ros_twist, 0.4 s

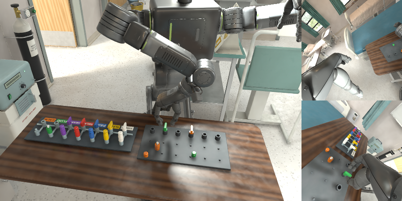R 411 -123 933, 0 -1 -100, -24 -97 1, 25, tips 15 27 124, 24 67 126, 6 67 125, -10 40 66, -21 39 59. L 354 270 1225, 0 0 -100, -100 0 0, 96, tips 15 12 123, 21 -106 124, 4 -106 125, -13 -107 122, -28 -104 102. Base. Camera 1052 -239 1476, -82 8 -57, 9 100 0

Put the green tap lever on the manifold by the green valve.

right_twist: {linear: {x: 0.002, y: -0.004, z: 0.000}, angular: {x: 0.00, y: 0.00, z: 0.00}}
right_gripper: {position: 0.025}
right_thumb: {thumb_x: 0.000, thumb_y: 0.000, thumb_z: 0.000}
right_index: {index_x: 0.000, index_y: 0.000, index_z: 0.000}
right_middle: {middle_x: 0.000, middle_y: 0.000, middle_z: 0.000}
right_ring: {ring_x: 0.000, ring_y: 0.000, ring_z: 0.000}
right_little: {little_x: 0.000, little_y: 0.000, little_z: 0.000}
left_twist: {linear: {x: 0.000, y: -0.001, z: 0.000}, angular: {x: 0.00, y: 0.00, z: 0.00}}
left_gripper: {position: 0.096}
left_thumb: {thumb_x: 0.000, thumb_y: 0.000, thumb_z: 0.000}
left_index: {index_x: 0.000, index_y: 0.000, index_z: 0.000}
left_middle: {middle_x: 0.000, middle_y: 0.000, middle_z: 0.000}
left_ring: {ring_x: 0.000, ring_y: 0.000, ring_z: 0.000}
left_little: {little_x: 0.000, little_y: 0.000, little_z: 0.000}
cmd_vel: {linear: {x: 0.000, y: 0.000}, angular: {z: 0.000}}
